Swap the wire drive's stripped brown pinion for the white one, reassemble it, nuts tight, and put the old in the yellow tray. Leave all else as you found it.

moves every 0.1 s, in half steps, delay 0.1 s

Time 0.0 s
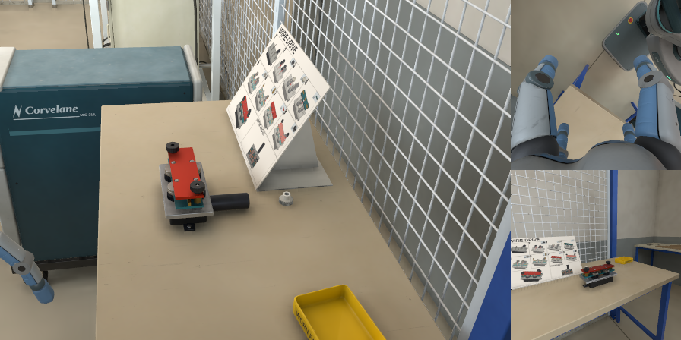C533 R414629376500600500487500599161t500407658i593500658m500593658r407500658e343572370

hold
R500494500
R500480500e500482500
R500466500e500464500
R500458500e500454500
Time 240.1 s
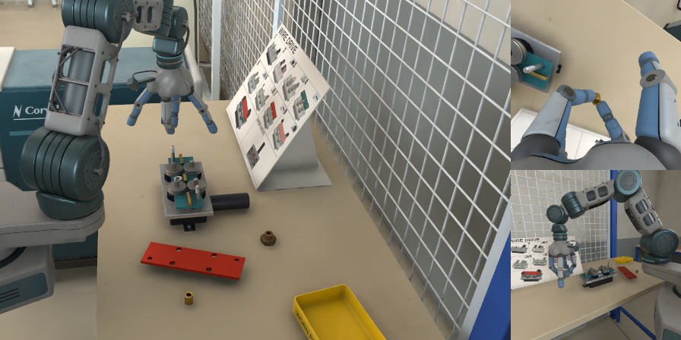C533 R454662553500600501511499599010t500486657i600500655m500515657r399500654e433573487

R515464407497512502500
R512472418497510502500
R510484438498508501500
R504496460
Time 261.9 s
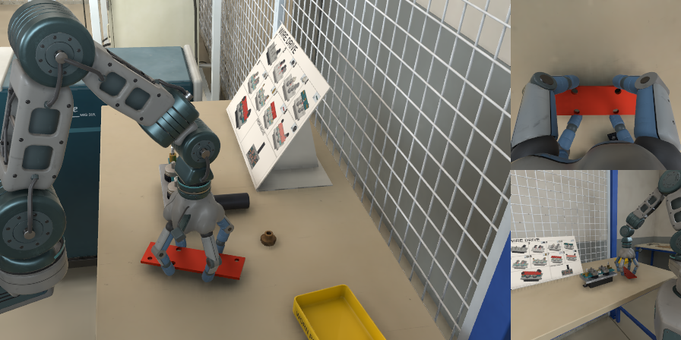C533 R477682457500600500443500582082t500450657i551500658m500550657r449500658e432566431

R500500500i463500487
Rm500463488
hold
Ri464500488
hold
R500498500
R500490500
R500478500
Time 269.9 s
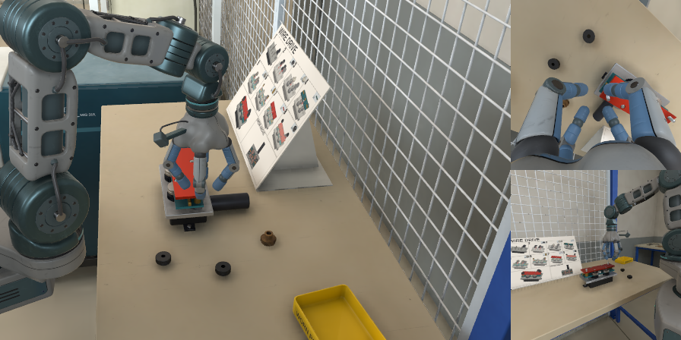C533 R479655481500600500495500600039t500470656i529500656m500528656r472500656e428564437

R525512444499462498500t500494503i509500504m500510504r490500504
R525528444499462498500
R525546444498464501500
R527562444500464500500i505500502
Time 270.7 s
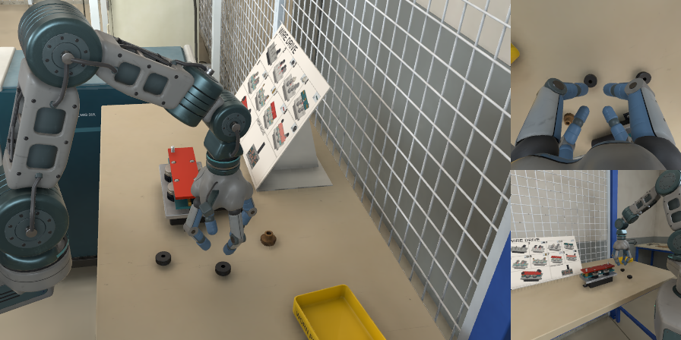C533 R490671458499600500445500583044t500469658i531500658m500531657r469500657e435567432

R507520484500490500500
hold
hold
hold
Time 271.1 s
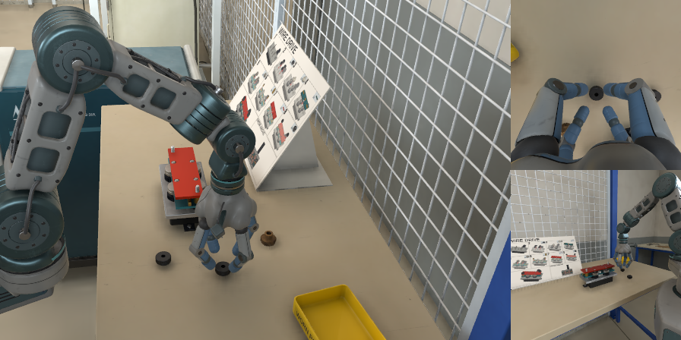C533 R491676454499600500437500578044t500469658i531500658m500531657r469500658e439568431

hold
hold
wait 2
R500510500
R498522501
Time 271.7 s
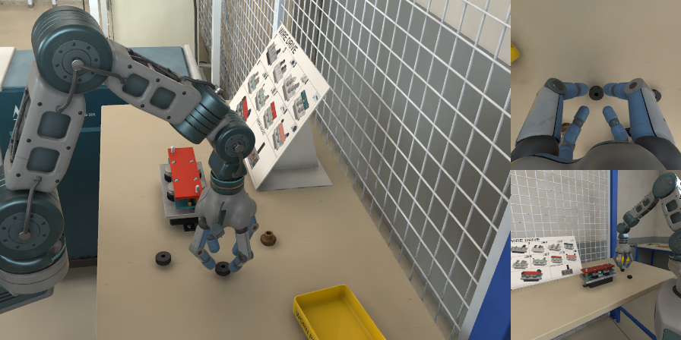C533 R491676454499600500437500578044t500469658i531500658m500531657r469500657e438568431

R498528501
R501528502
R500522500
R500512500
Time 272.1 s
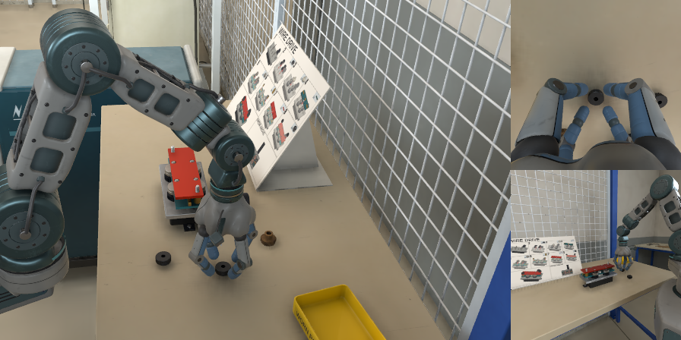C533 R491681454499600500437500578044t500469658i531500658m500531657r469500658e441569433

R500504500501500497500
hold
R500500500500500500500
Rt500505500i495500500m500495500r505500500
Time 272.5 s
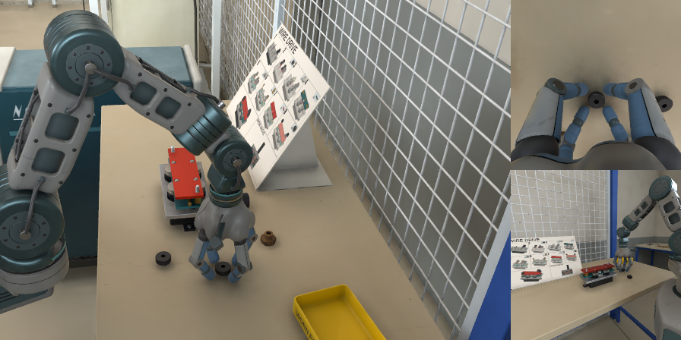C533 R491683454500600500437500578044t500469658i531500658m500531657r469500658e442570433

hold
Rt500505500i495500500m500495500r505500500
Rt500505500i495500500m500495500r505500500
Rt500505500i495500500m500495500r505500500
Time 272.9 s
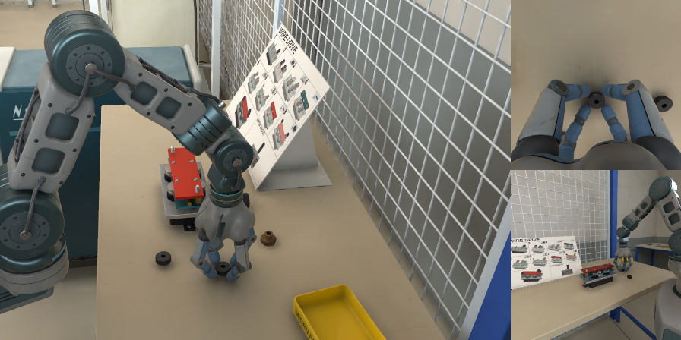C533 R491683454500600500437500578035t500473658i527500658m500527657r473500658e442570433

Rt500505500i495500500m500495500r505500500
Rt500506500i494500500m500495500r505500500
Rt500504499i494500498m500495498r505500498
Rt500509495i486500493m500486493r514500493
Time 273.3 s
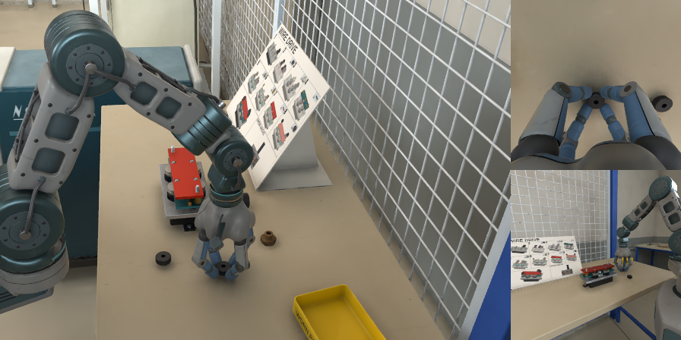C533 R491683454500600500437500578027t500478658i523500658m500523658r477500658e442570433

Rt500514492i478500488m500478488r522500488
R500498500t500515492i477500487m500477488r523500488
R500490500m500478488r522500488
R500480500
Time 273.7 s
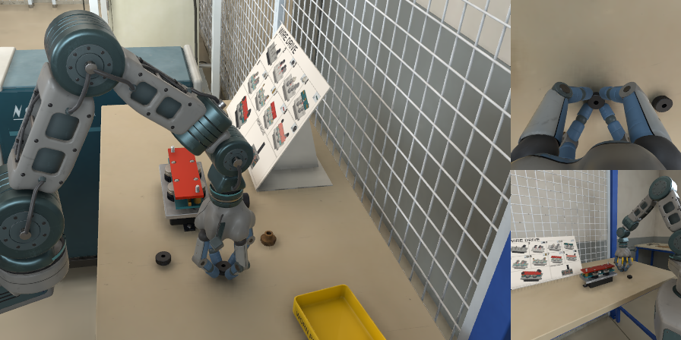C533 R491683454500600500437500578024t500479657i521500657m500522657r479500657e442570433

R498470504500498500500
R496464509500496500500
R491462524500490500500
R484460540500482500500
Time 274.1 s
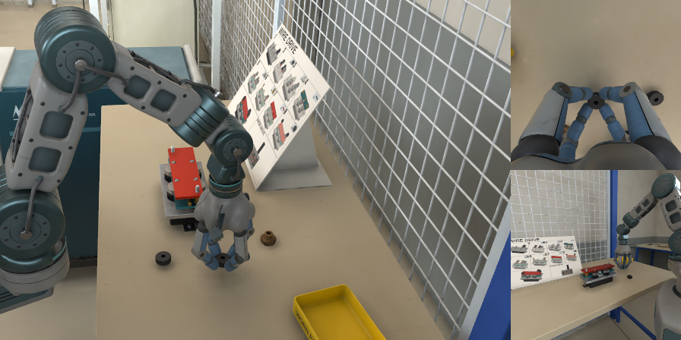C533 R491677455500600500436500577024t500479657i521500657m500522657r479500657e439568432

R475454556500476500500
R470446567500472500500
R468442572500468500500
R468442575499468503500
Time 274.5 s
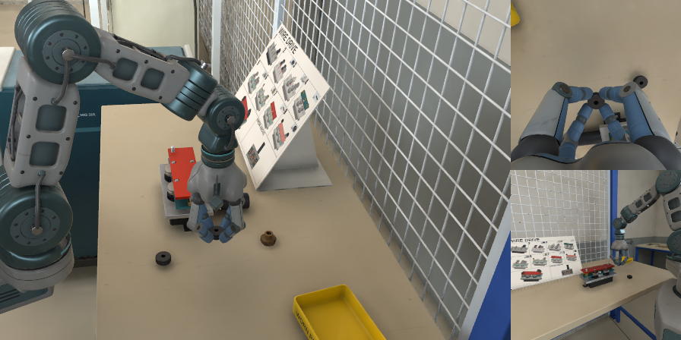C533 R486668466501600500425500566024t500479657i521500657m500522657r479500657e433566434

R467446571499470503500
R472454566500470500500
R473470560500474500500
R476488554501476502500
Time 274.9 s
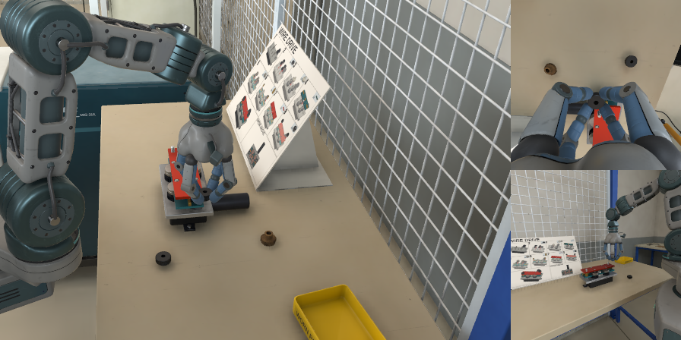C533 R479656481501600500412501547024t500479657i521500657m500522657r479500657e429564437

R484498540501482502500
R491502524500490500500
R496502509500496500500
R499502503
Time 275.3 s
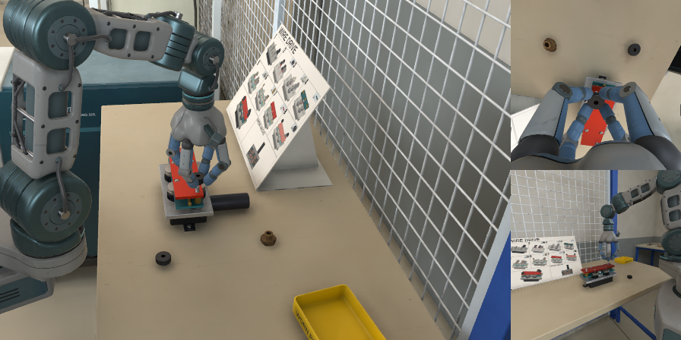C533 R476655489500600500406500535024t500479657i521500657m500522657r479500657e429564440

hold
hold
hold
hold
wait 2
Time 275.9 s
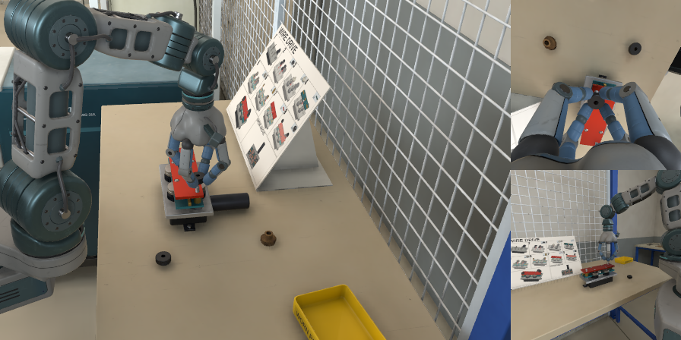C533 R476655490500600500406500535024t500479657i521500657m500522657r479500657e429564440

hold
R499504498
R499510498
R500512500
R500510500
R500508500
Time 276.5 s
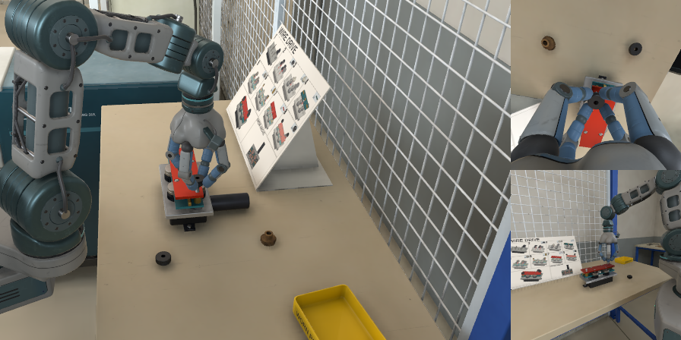C533 R476657489500600500406500535024t500479657i521500657m500522657r479500657e430564441

R500506500
R500504500
hold
hold
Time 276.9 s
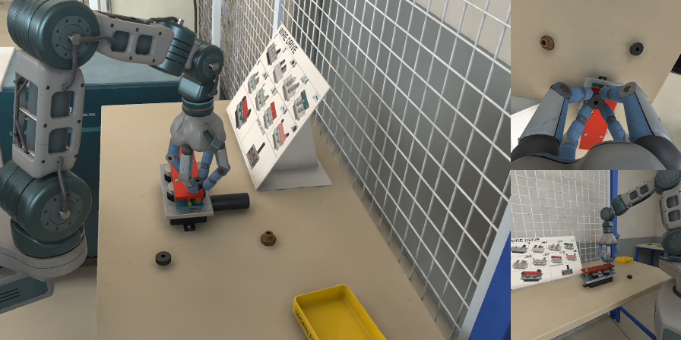C533 R475658489500600500406500535024t500479657i521500657m500522657r479500657e430565441

R500502500i476501486m500476486r524501486
R500504500t500516491i475501485m500475485r525501485
R500506500i474501485
R500506500500508500500e505504497
R500502500500544500500e504504495
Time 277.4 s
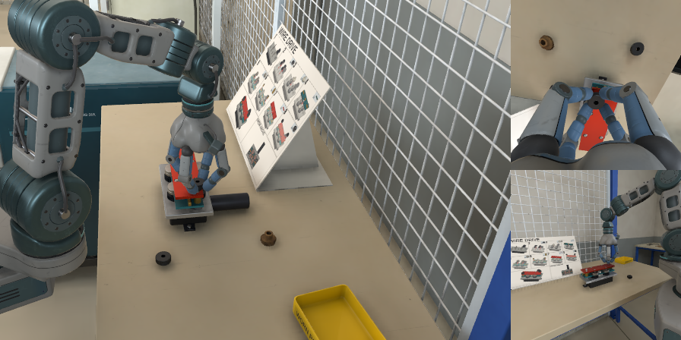C533 R475659489500600500406500535023t500479657i521500657m500522657r479500657e430565441

R500500500500584500500
R501500502500606500500
R501500502500610500500
R501500502500610500500
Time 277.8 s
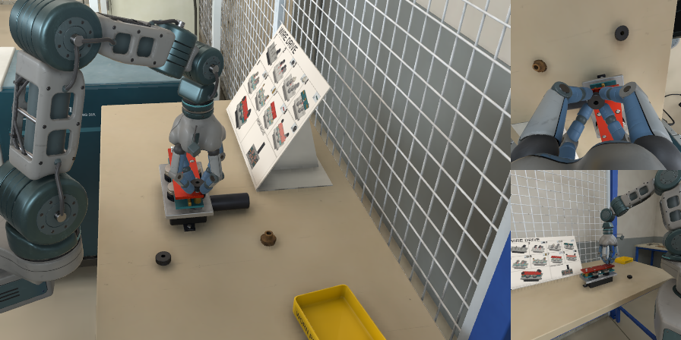C533 R475659489500600500435500576023t500479657i521500657m500522657r479500657e431565441

R501500502500610500500
R501500502500610500500
R501500502500610500500
R501500502500610500500
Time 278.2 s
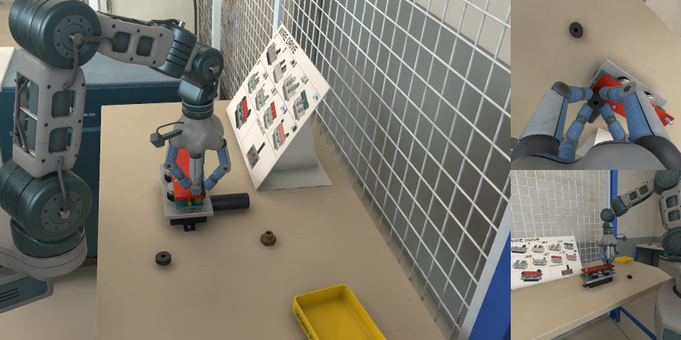C533 R475659489500600500510500600023t500479657i521500657m500521657r479500657e431564442

R501500502500610500500
R501500502499610498500
R501500502499610498500
R501500502500610500500e501502497
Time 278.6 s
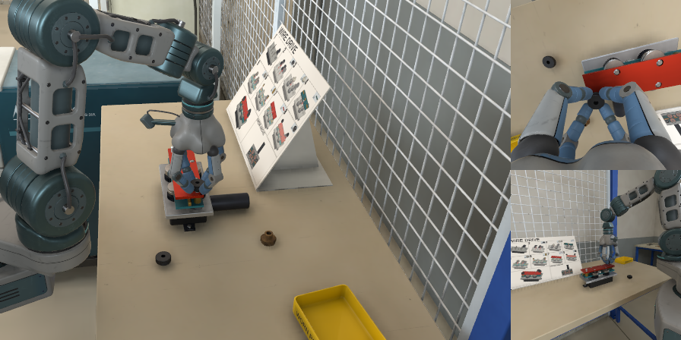C533 R475659489500600500578500562023t500479657i521500657m500521657r479500657e430564443

R503500501500610500500
R503500501502610499500
R501500502500612500500
R501498502500610500500
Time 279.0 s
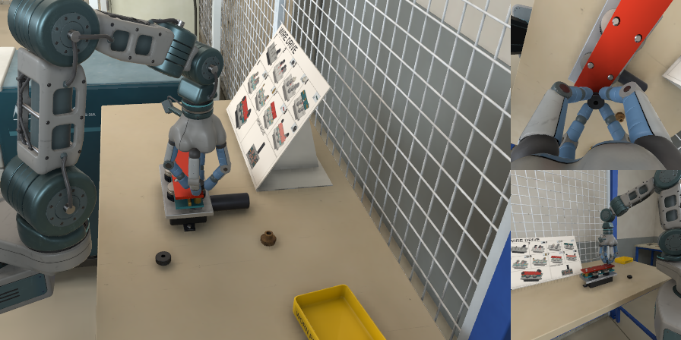C533 R475659489500600500600500497023t500479657i521500657m500521657r479500657e430564443

R503498501500610500500
R501498502500610500500
R500498500500610500500
R502498499499610498500
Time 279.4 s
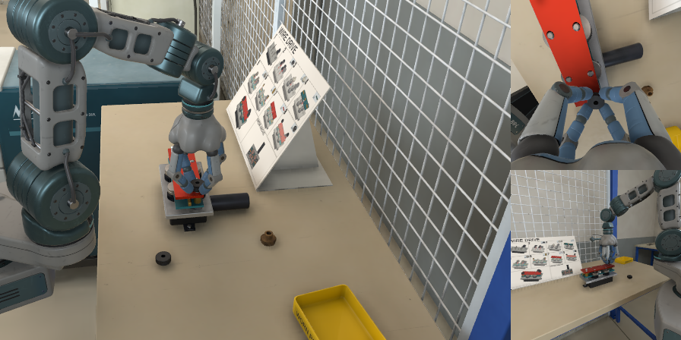C533 R475659490499600500560500420023t500479657i521500657m500521657r479500657e429564444

R500498500499610498500t500512494i480500489m500481490r520500489e497498502
R500498500500610500500t500504498i493500497m500493497r507500497
R502500499500602500500t500499500i501500500m500501500r499500500
R500502500500566500500t500497500i503500500m500503500r497500500
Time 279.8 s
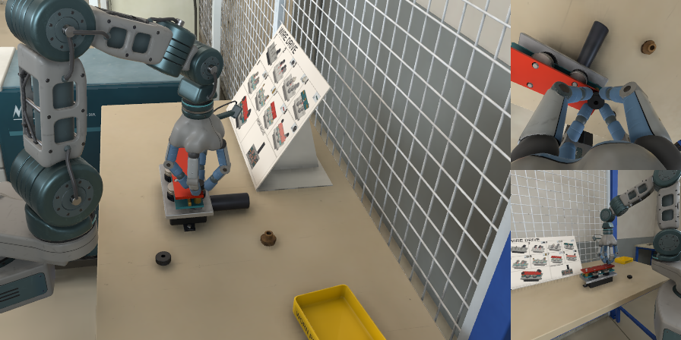C533 R475659490500600500494500400024t500479657i521500657m500522657r479500657e428563445

R500506500500518500500t500495500i505500500m500505500r495500500
R500506500500460500500t500491500i509500500m500509500r491500500
R500504500500418500500m500507500
R500500500500396500500i505500500r495500500
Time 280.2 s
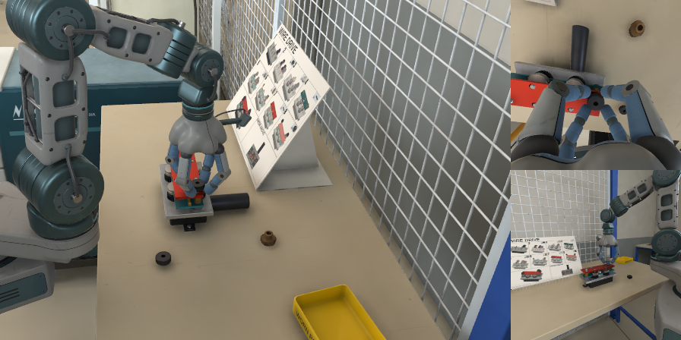C533 R475660490500600500467500406035t500473657i527500657m500527657r473500657e428563446

R500500500500392500500m500501500
R500500500500392500500
R500500500500394500500
R500498500500394500500
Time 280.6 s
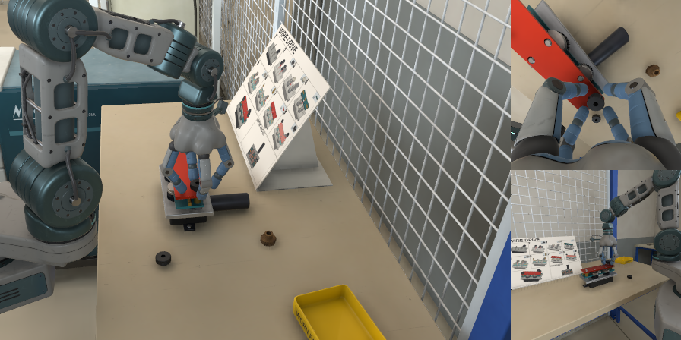C533 R475660490500600500542500409044t500468657i531500657m500532657r468500657e429563445

R500500500500392500500
R500500500500392500500
R500500500500394500500
R500500500500394500500e508504490
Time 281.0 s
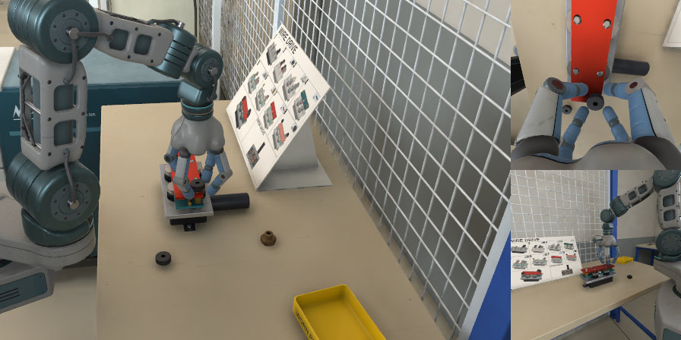C533 R476660490500600500594500465044t500468657i531500657m500532657r468500657e429564444

R500500500500394500500
R499500498501392502500
R500500500500392500500
R500500500500394500500
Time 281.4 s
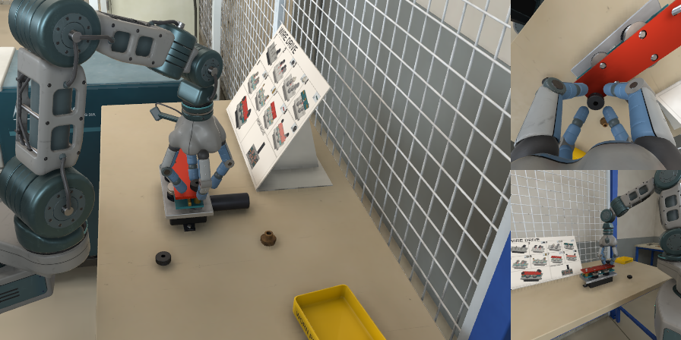C533 R475660490500600500591500541044t500468657i531500657m500532657r468500657e430564442

R500500500500394500500
R500500500500392500500
R500500500500392500500
R500500500500394500500
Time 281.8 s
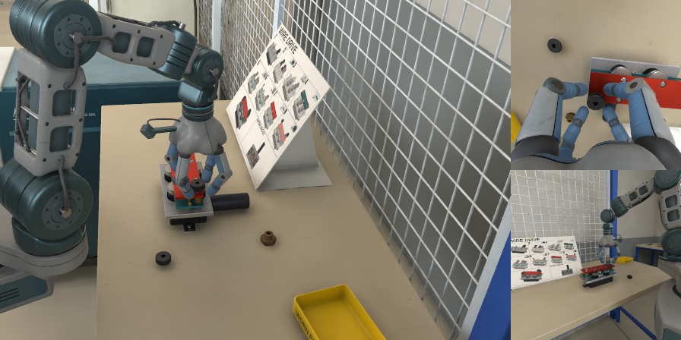C533 R475660490500600501535500594044t500468657i531500657m500532657r468500657e431564442

R500500500499394498500t500503500i495500500m500496500r504500500
R500500500499394498500
R500498500500394500500t500503500i495500500r504500500
R500500500500392500500t500504500i495500500m500496500r504500500
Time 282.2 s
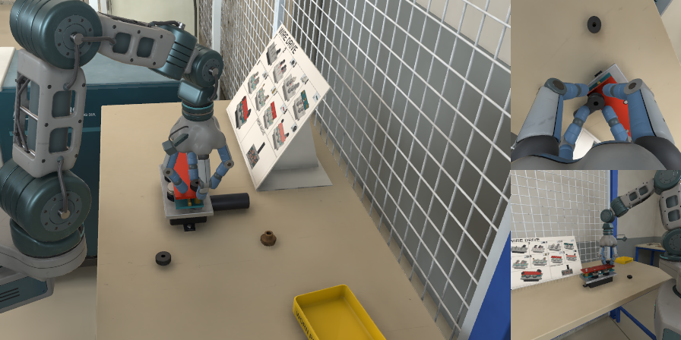C533 R475660490500600500460500591040t500470657i528500658m500529657r471500657e431565442

R500500500500400500500i495500500m500496500r504500500
R500500500500436500500t500504500i495500500r504500500
Rt500504500i495500500m500496500r504500500
Ri500500499m500496500r504500500
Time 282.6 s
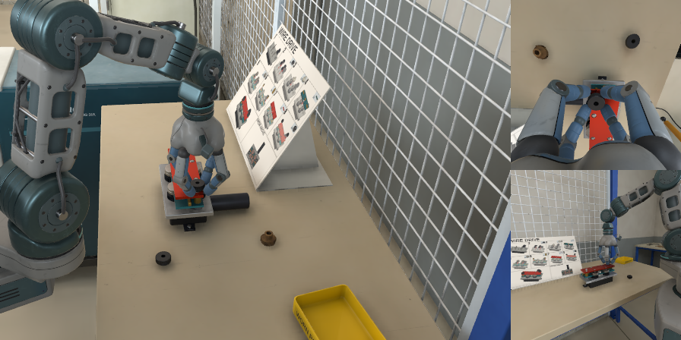C533 R475660489500600500412500547032t500474657i524500658m500525657r475500657e431565441

R501500502499500498500t500504500i500500499m500496500r505500500
Rt500499500i498500499m500499500r501500500
R500500500t500505498i486500495m500490496r509500496
Rt500510495i478500490m500482491r517500491
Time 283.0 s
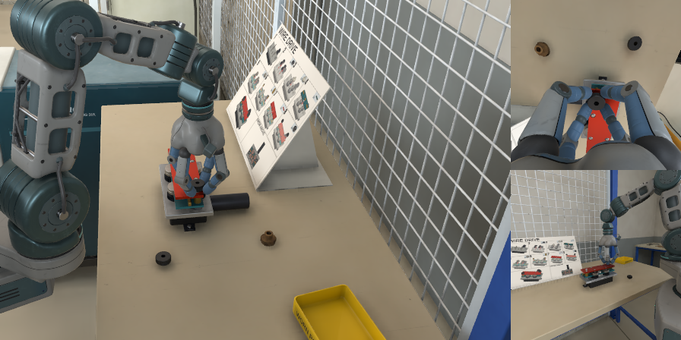C533 R476660490500600500411500546028t500477657i524500658m500524658r478500658e431565442

R500500500500524500500t500512494i478500489m500481490r518500490
R500500500500566500500m500481490r518500490
R500500500500596500500t500511495i478500489m500480490r519500490
R500498500500606500500t500513494i475500487m500478488r522500488e501502497
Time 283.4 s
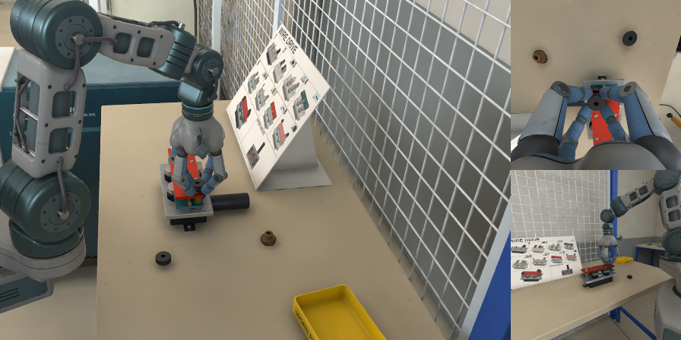C533 R475660490500600500423500564024t500479656i522500657m500522657r479500657e431565442

R500498500500608500500t500514493i473500485m500475486r524500486
R500498500502608499500i472500485r525500486
R501498502500606500500i473500485
R501498502500606500500
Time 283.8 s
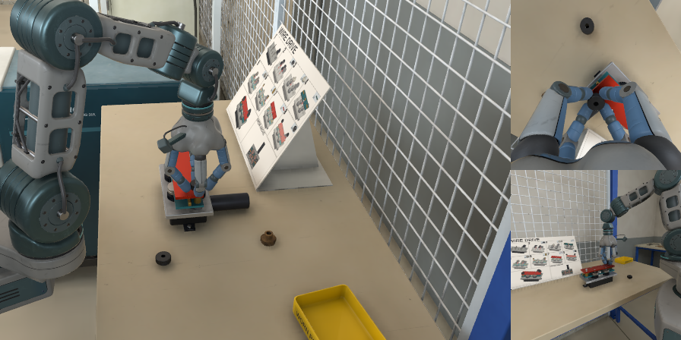C533 R475660489500600500490500599024t500479656i521500657m500521657r479500657e431565442

R501498502500608500500
R500498500500608500500
R501498502500608500500
R501498502500608500500
